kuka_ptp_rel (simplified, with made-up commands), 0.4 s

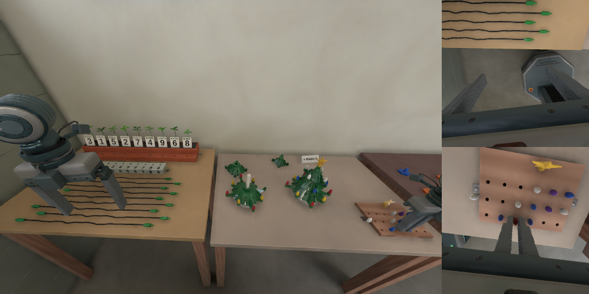R joints 98 100 -113 89 89 -75 -1, 341 -762 785, 0 0 -100, -16 -99 0, 12. L joints 136 59 -123 134 111 -81 66, 416 300 1014, 0 0 -100, 0 -100 0, 128. Torso joints 636. Base. Camera 141 -13 1379, 81 -10 -58, -12 -99 0

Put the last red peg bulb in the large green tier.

R: PTP_REL {A1 0.78, A2 0.25, A3 7.96, A4 10.54, A5 -0.89, A6 -9.10, A7 2.84}
R: GRIP(10.6)
L: PTP_REL {A1 0.01, A2 -0.05, A3 0.02, A4 -0.09, A5 0.07, A6 -0.03, A7 -0.05}
